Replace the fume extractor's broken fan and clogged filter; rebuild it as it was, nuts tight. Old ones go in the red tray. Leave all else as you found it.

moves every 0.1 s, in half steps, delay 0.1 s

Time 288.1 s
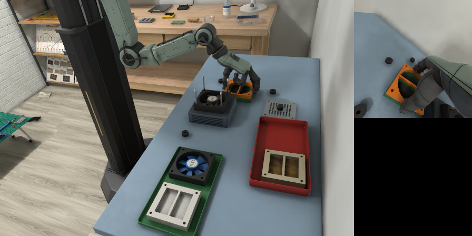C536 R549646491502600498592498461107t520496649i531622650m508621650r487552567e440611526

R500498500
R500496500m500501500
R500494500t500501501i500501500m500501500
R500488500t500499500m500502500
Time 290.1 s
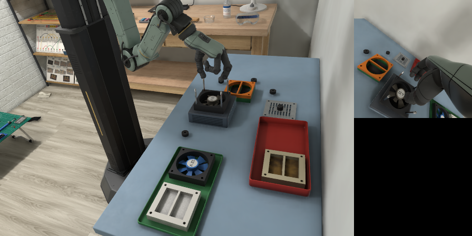C536 R519612461501600500592499461048t520523649i531591650m508590650r487548580e444610517

R499500498t500511498i499496499m500494499r500501497
Rt500501500i500498500m500499500r500501500
Ri500499500r500500501
hold
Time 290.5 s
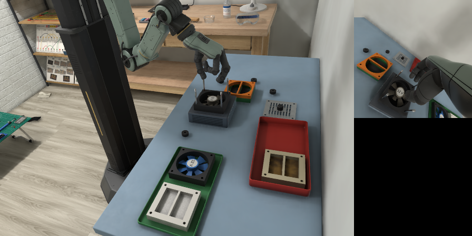C536 R518612461500600500592500461038t520529648i530587650m508585649r487549578e444610516

hold
hold
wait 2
R498510501
R498526501
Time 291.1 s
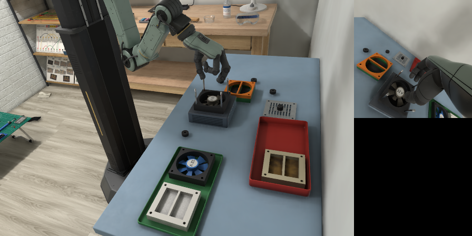C536 R518612461500600500592500461043t520525649i531587650m508587650r487548580e444610516

R498546501
R500562500
R500570500
R500568500
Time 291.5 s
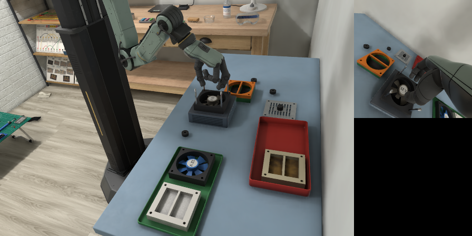C536 R518622461500600500592500461043t520525649i531587650m508587650r487548580e440611521

R500556500
R498540501
R500522500
R500510500t500503500i500498500m500498500
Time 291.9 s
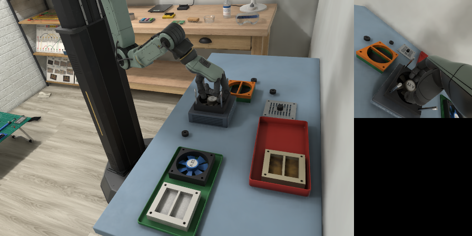C536 R518634461500600500592500461043t520525649i531587650m508587650r487548580e435612526

Rt500506500i500495500m500496501
Rt500509500i500491500m500493501
Rt500512500i500490500m499500500
R500506500501500502500t500508498i499497499m499496498r500500499
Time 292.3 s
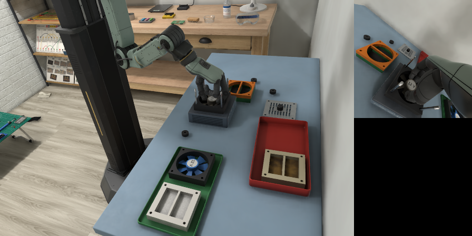C536 R518634461500600500592500461035t520529649i531583650m509583651r487548580e435612526

R498506501t502525492i498490496m499488495r500500497
Rt504540484i497481493m499480492r500500496
Rt505543482i497478493m499479492r500500496
Rt505544481i497476492m500478491r500500496
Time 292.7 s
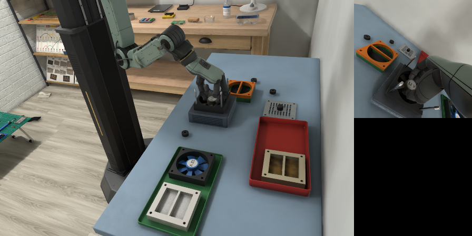C536 R518635461500600500592500461031t519532649i531582650m507582649r487548577e435612526

R500496500r500500497
R500486500m500478491r500500497
R502464499r500501497
R500444500
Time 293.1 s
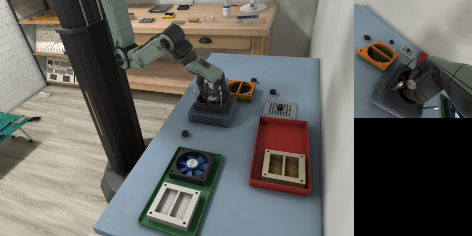C536 R518634461500600500592500461030t519533648i531582650m508582649r487548573e435612526

R500432500r500501497
R500426500
R502428499
R502438499r500501498
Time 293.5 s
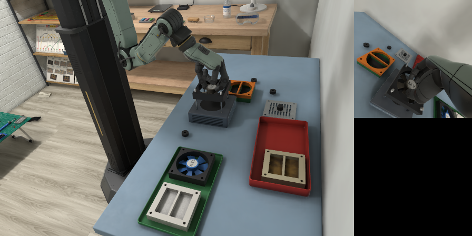C536 R518620461500600500592500461030t519533648i531582650m508582649r487550569e440611520

R504452495
R510468490
R522484478
R538496466
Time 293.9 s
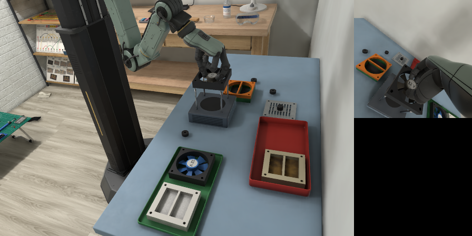C536 R519609460500600500592500461030t519533648i531582650m508582649r487551567e446610514

R553500451500498500500
R561500442
R564498438
R565498440499498498500
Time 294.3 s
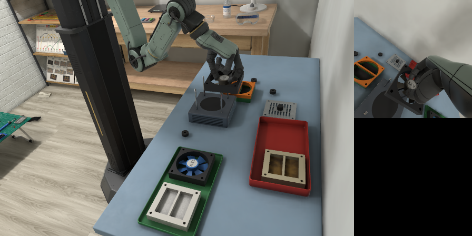C536 R529609450499600501592501462030t519533648i531582650m508582649r487551567e455606505

R565504440
R565512437497498499500
R565526437
R565542437499498498500
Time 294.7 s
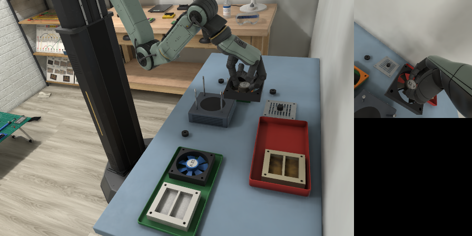C536 R544610436499600501593502463030t519533648i531582650m508582649r487551567e465600494

R564558438
R563568441
R557572447496500498500
R549570453496498498500
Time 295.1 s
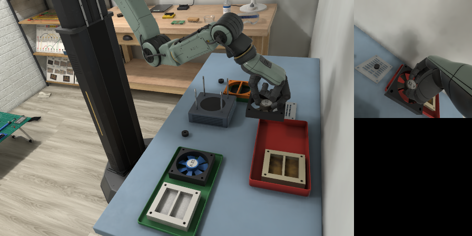C536 R558622423498600502593502464030t519533648i531582650m508582649r487551567e473593486

R534558467
R520544479
R508526491
R502510499
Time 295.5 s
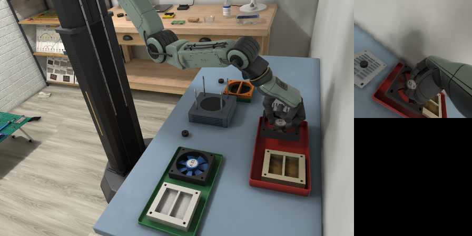C536 R567635415498600501594502466030t519533648i531582650m508582649r487551567e478588482

R498504501
hold
R500500500499500498500
hold
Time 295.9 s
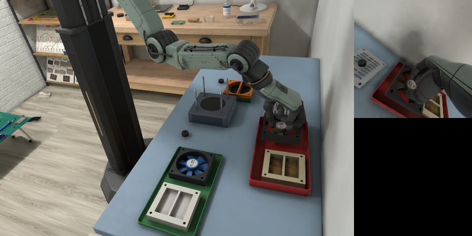C536 R567636415499600500594501465030t519533648i531582650m508582649r487551567e478589482

hold
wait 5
R498498501
R499500503
R499504503498500501500
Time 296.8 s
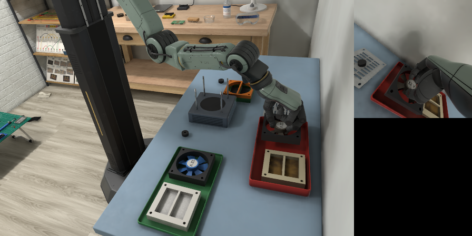C536 R567636415500600500594500465030t519533648i531582650m508582649r487551567e477589482

R499520503
R498534501
R500538500
R500530500
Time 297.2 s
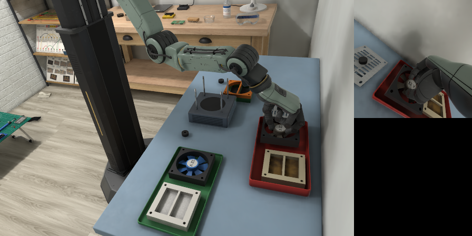C536 R567641415499600499594501465030t519533648i531582650m508582649r487551567e477590483

R500518500
R500508500
R500502500i497475492m500478492r500501500
hold
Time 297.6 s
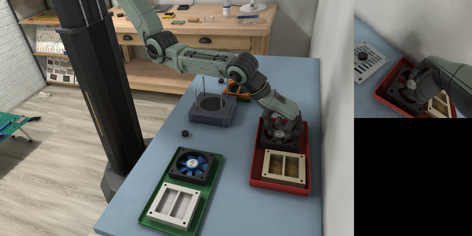C536 R567645415499600499594500465030t519533648i531582650m508582649r487551567e477590483

hold
Rt502523493i497488497m499489496
R500500500t500501500i499500500m499500500r500499500
R500498500t500499500i499501500
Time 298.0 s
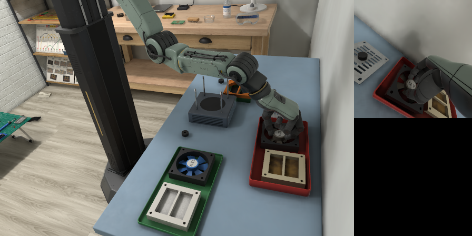C536 R567645415499600499594500465030t519532649i532581650m509582650r487552567e477590483

Ri500501500m500501500
R500496500i500501500
R500494500t500500499m500501500
R500484500t500496499i500505499m500505499r500500501
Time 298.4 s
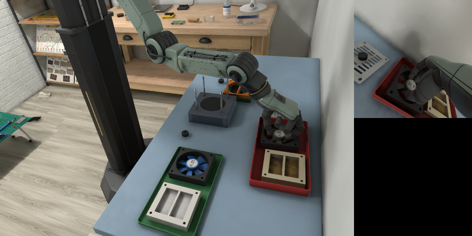C536 R567645415499600499594500465035t519530649i532584650m508584650r487551567e477590483

R498474501t500496500i499503500m500503500r500499503
R487462498t500494500i499505500m500505500r500499506
R472454491t500493500i499507500m500506500r500498507
R448466481502502499500t500491500i500509500m500509500r500499507
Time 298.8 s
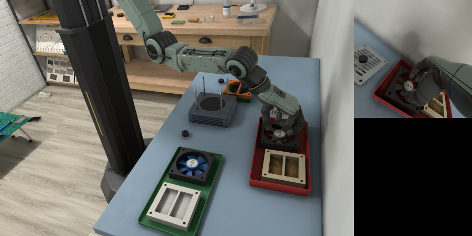C536 R566640415499600499594500465043t519526648i531588650m508588650r487550571e476590483

R423486475t500490500i500510500m500510500r500499506
R404496470t500490500i500510500m500511500
R392500465501502502500t500490500i500511500m500511500
R388502465501504502500t500489500i500511500m500511500
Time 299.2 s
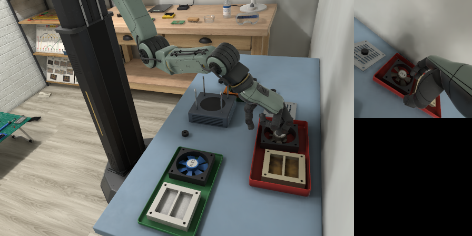C536 R550635410500600499593499464067t519514648i531601650m508601650r487548579e468594483

R385502464t500489500i500511500m500510500
R385502464500502500500t500489500i500510500m500510500
R387500463t500489500i500508500m500511500
R387502463503502501500t501489500i499505501m500511500
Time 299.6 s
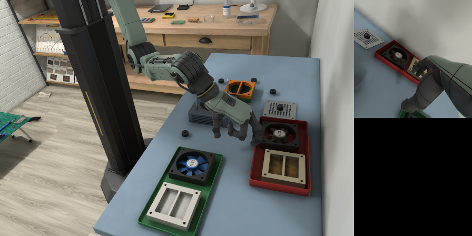C536 R525635402501600499593499462096t519500648i531615650m508615650r487548579e456598484

R390500464t501491499i500507499
R404502470500502500500
R424502477
R450500485t500499500
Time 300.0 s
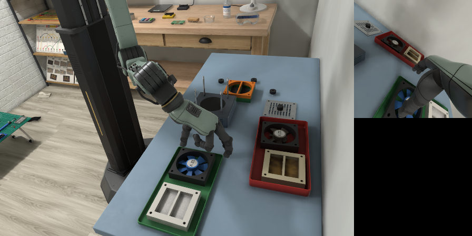C536 R502635395502600499592498461115t520488648i531624649m508625650r487548579e447599482

R474498492
R490500494
R497502499501502502500
hold
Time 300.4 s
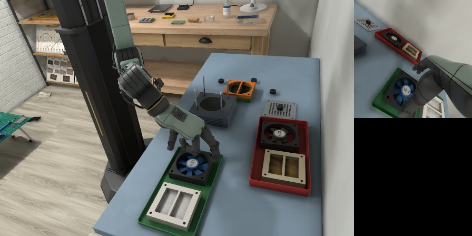C536 R495635392502600499592498461115t520487647i531625649m508625650r487548579e444599481

hold
hold
hold
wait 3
R498498497
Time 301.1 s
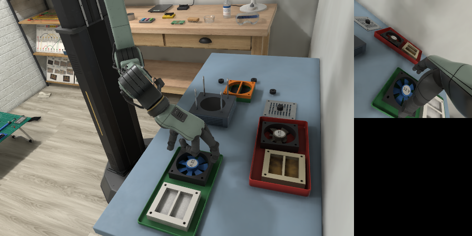C536 R495635392501600500592499460115t520487647i531625649m508625650r487548579e444599481

R497502495500498500500
R497514495
R497528495
R498544497499500498500
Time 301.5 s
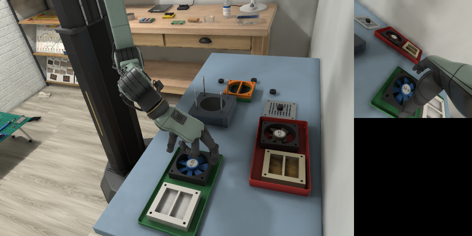C536 R494637391501600500592499461115t520487647i531625649m508625650r487548579e444599480

R499552498
R500540500
R500522500t500502501i500495501m500499500
Rt500505501i500492501m500495500
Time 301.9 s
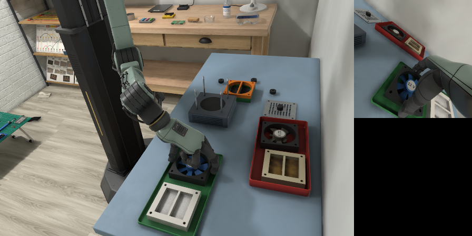C536 R494646391502600499592498461115t520487648i531625649m508625650r487548579e444600481

hold
Rt500501500i500501500m500495500
Ri500501500m500495500
Rt500509503i499493501m500497500
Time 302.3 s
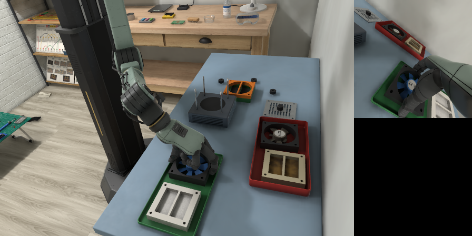C536 R494647391502600499592498461114t520488647i531621650m508620650r487548579e444600482

Rt500528505i499483502m500488500r500501497
Rt501547504i499476503m499479500r500500496
Rt501551502i499474502m499476499
R500492500i499473502m499475499r500500497
